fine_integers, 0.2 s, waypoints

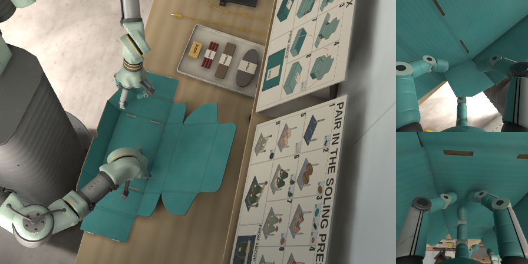R 522 7 21, -2 29 -96, -91 38 14, 22, tips 0 -19 146, 17 10 146, -16 10 147. L 418 199 53, -3 -34 -94, 1 -94 34, 50, tips 0 33 133, 28 -16 133, -30 -17 134. Base. Camera 804 -391 1593, -8 34 -94, 94 33 4
52174,707,2065,-16280,24875,3916,2237,0,-1869,14632,1700,995,14637,-1645,980,14684,41810,19893,5334,27962,104,-516,5000,0,3262,13320,2810,-1588,13308,-2951,-1711,13390,0,0,0

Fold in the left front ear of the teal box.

51824,713,926,-16279,24940,4037,3865,0,-2628,14928,2903,2135,15132,-1670,1004,14697,44911,15968,6791,27885,-1965,-180,4943,0,3305,13372,2787,-1583,13279,-2751,-1611,13290,-1,10,-3
